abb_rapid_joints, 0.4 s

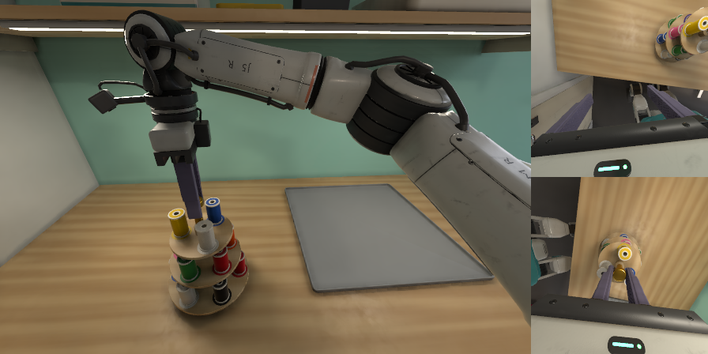R joints 112 7 -88 67 -71 102 -18, 488 -8 233, 0 0 -100, 99 -16 0, 29. L joints 146 53 -113 104 -53 105 -131, 370 269 297, 0 0 -100, 0 -100 0, 128. Torso joints 278. Base. Head -20 30. Camera 155 -31 472, 82 -29 -50, -34 -94 0
T_ROB_R: MoveAbsJ [112.4,6.9,-88.4,67.0,-70.9,102.2,-18.4], vmax, fine, tool0;
T_ROB_R: g_MoveTo 28.6;
T_ROB_L: MoveAbsJ [145.6,52.6,-112.6,103.6,-53.1,105.1,-130.6], vmax, fine, tool0;
T_ROB_L: g_MoveTo 128.0;
Set_torso [278.2];
Set_base [0.0,0.0,0.0];
Set_head [-19.8,30.0];

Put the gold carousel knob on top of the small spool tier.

T_ROB_R: MoveAbsJ [113.1,7.2,-89.7,67.5,-69.8,101.3,-1.8], vmax, fine, tool0;
T_ROB_R: g_MoveTo 20.2;
T_ROB_L: MoveAbsJ [145.6,52.5,-112.5,103.5,-53.1,105.1,-130.6], vmax, fine, tool0;
Set_head [-19.7,30.1];
